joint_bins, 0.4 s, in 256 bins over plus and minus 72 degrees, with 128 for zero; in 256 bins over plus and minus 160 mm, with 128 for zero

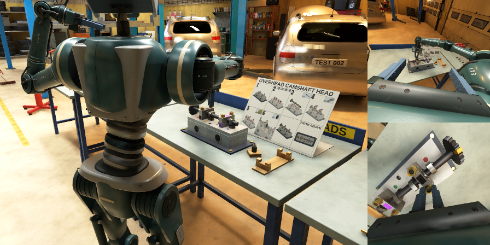R joints 85 5 -90 43 -93 86 -90, 608 -68 155, 0 0 -100, 79 61 0, 16. L joints 17 66 61 132 -47 88 7, 239 270 531, 55 -77 -31, -81 -58 0, 110. Torso joints 487. Base. Camera -661 -530 554, 84 41 -35, 43 -90 -1

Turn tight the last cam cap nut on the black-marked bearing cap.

128 128 129 127 128 128 212 21 128 128 128 128 128 128 128 255 128 128 128 128
